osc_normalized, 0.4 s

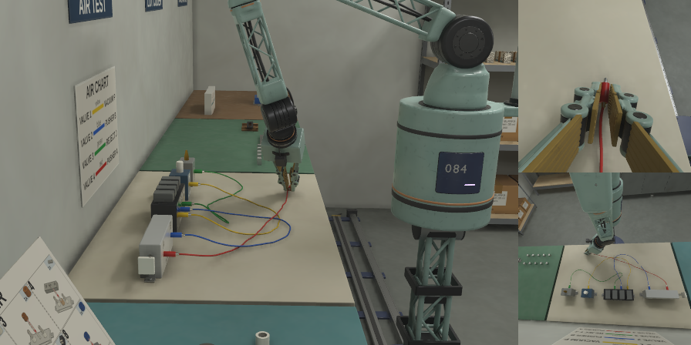R -186 -444 888, -59 15 -79, 26 97 0, 11. Base. Camera 1775 -592 1484, -96 2 -27, 2 100 2

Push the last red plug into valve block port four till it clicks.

[0.142, -0.162, 0.250, 0.003, 0.006, 0.425, 1.00, 0.000, 0.000, 0.000]
